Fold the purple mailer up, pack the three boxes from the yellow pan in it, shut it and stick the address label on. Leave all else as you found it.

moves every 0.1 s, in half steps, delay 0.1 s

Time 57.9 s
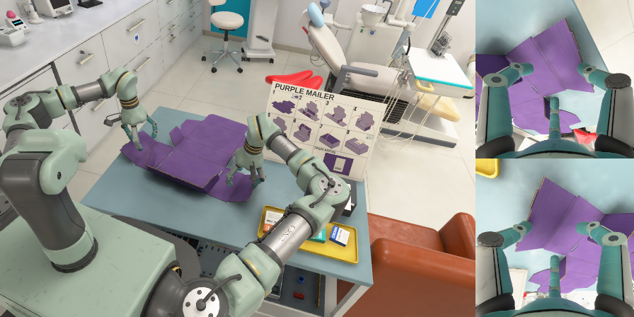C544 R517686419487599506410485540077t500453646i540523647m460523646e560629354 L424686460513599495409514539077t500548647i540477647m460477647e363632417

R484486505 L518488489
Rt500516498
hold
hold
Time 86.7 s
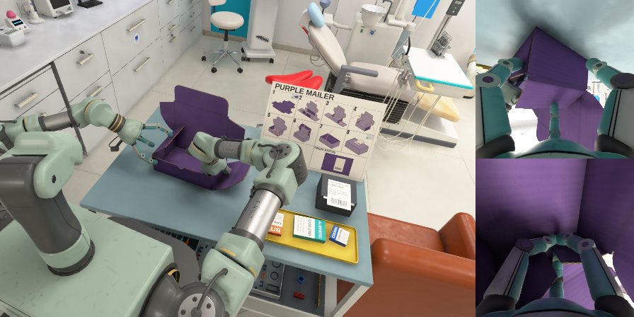C544 R498698437520587545576458550000t500497645i505505645m493511645e537621370 L442683447572568514443547567108t500561647i554468646m446469647e340650403

Rt500509495i487490491m511486492 L508506498498502503500m511506500
Ri488491492m511487494 L510508494t500494499m511506500
Rt500508496m510487494 L509506491498502503500t500496500m511506500
L509508491498502503500t500497500m511505500
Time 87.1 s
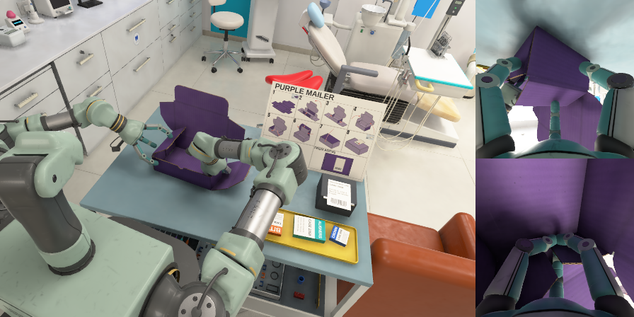C544 R498699437519588544576458550000t500497644i506506645m493511645e537621370 L443683447572569513443547567098t500550646i556467647m451474646e341650404

Rt500507497i489491493 L509508491498504503500t500497500m512505500
Rm510487494 L510508490t500496500m512504500
Rt500506497 L511508488t500493500m512504500
L511508488496502503500t500489500m511504500
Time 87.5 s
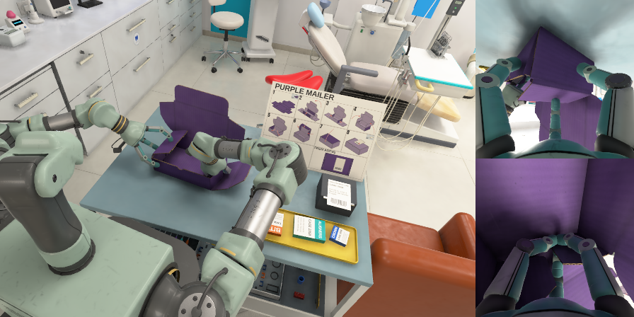C544 R498699437519588544576458550000t500498644i506506645m492512645e537621370 L445684445571569511444547568089t500545647i556467647m458478647e342650404

L510508490t500489500m511504500
L509508489t500488500m500498500
R505524498 L509508489499502506500t500497500i498501501m502499500
R505520498m510487494 L509504489502504513500t500499499i493504501m507502499
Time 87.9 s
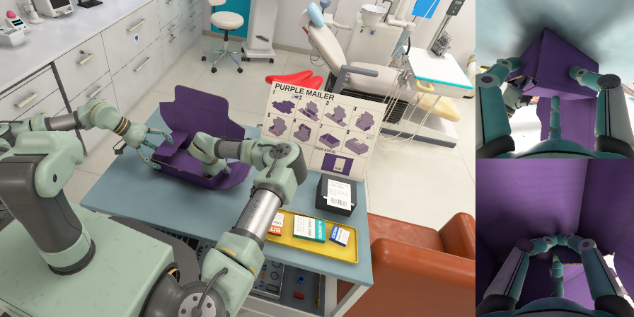C544 R498699437519588544576458550000t500498644i506507645m492512645e537621370 L446685444571570510443547567080t500534647i556467647m460479647e343650405

R504516497 L511502488503506520500t500498498i491505500m511504498
R504510497 L511498488504506525500i493504500
R504506497 L510498490505506528500t500495498i496502500m507502499
R504504497 L508496490505506528500t500494499i499502501m504501500
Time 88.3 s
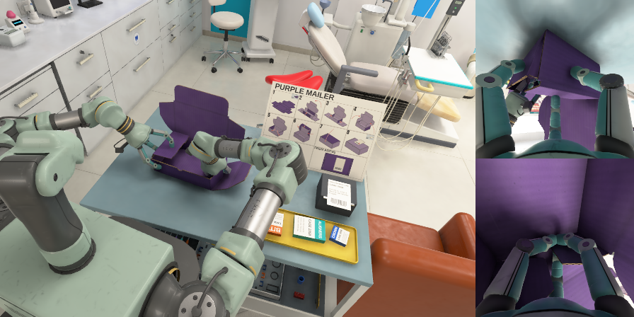C544 R498698437519588543576458550000t500497645i506505645m492510646e537620370 L447685443561578510440538570074t500537646i551470647m465482645e347647408

R502502497 L505496491503506527500
R500500496 L502498492503506527500t500492499i497504500m503501500
R500498496i489492493 L500500491503504527500
R500496496 L499502493503504527500t500493499i496504500m504502500
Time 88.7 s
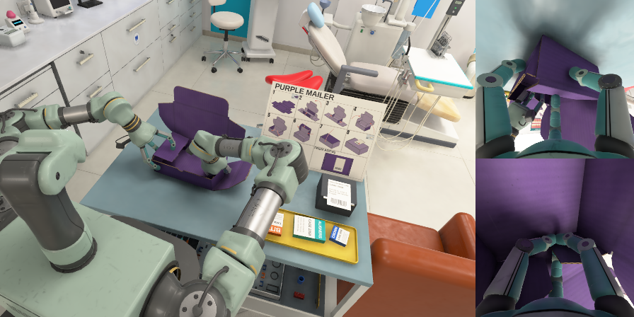C544 R498698437519588543576459550000t500496646i506505646m492510646e537619370 L447686442548587510437526573071t500534646i550471647m466482646e353642412

Rm511490493 L499502493501504526500
R500496496 L499502493501504526500
L498504492502502524500t500495499i496505500m505503500
Rt500507496i491494494m509491494 L497508489505502524500t500495499i495505500
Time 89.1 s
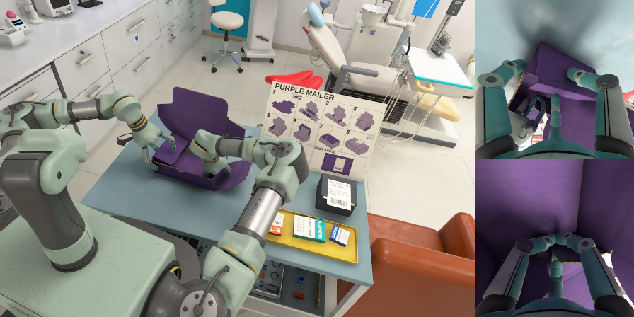C544 R498698437519588543576459551000t500495646i506504646m492509646e537619369 L446686441534593511435515574066t500531646i549473647m467484646e359637415

L496510491506500522500t500495499i496504499m506504499
Ri490493494m510491494 L496510491506500522500t500495499i496503499m506504499
Rt500509495i489493493m511490493 L495508493505500519500t500495499i497502499m507504498
Lt500495499i497502500
